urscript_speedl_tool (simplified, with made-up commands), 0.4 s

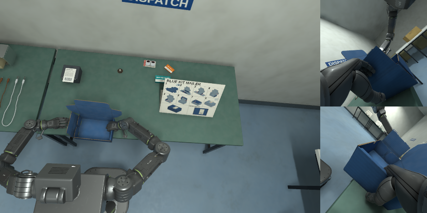R -171 1414 350, -9 100 0, -100 -9 4, 22, tips 13 22 104, 18 56 105, 4 57 105, -11 57 102, -23 59 92. L -460 1344 355, 70 71 13, -69 71 -13, 54, tips 13 -6 105, 18 -72 105, 3 -73 105, -10 -74 102, -23 -75 91. Base. Camera 2227, 11 93 36, 99 -12 0

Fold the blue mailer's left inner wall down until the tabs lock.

right: speedl(in_tool([0.000, 0.000, 0.000, 0.00, 0.00, 0.00]), a=5)
right: rq_move(197)
right: set_thumb([-0.001, 0.003, 0.003])
right: set_index([0.000, 0.001, 0.004])
right: set_middle([0.000, 0.000, 0.000])
right: set_ring([0.000, 0.000, 0.000])
right: set_little([0.000, 0.000, 0.000])
left: speedl(in_tool([0.021, -0.076, 0.076, -0.49, 0.17, 0.20]), a=5)
left: rq_move(81)
left: set_thumb([0.000, 0.000, 0.000])
left: set_index([0.000, -0.002, 0.000])
left: set_middle([0.000, 0.000, 0.000])
left: set_ring([0.000, 0.000, 0.000])
left: set_little([0.000, 0.000, 0.000])
set_base([0.000, 0.000, 0.000])
